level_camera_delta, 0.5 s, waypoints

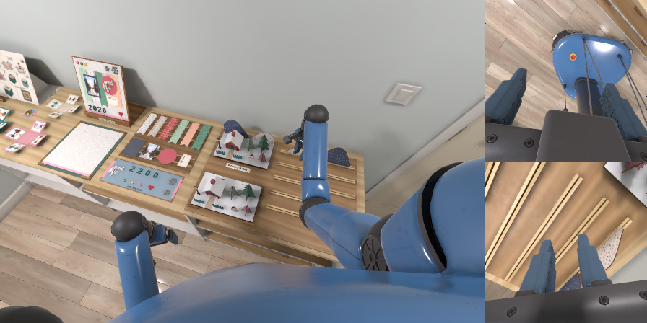R 243 708 493, -1 100 0, -50 0 87, 30. L -285 743 141, 1 100 0, 98 -1 22, 94. Base. Camera 933, 0 84 54, 100 0 0

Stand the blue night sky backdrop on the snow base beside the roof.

R658470567500567500500 B500500500
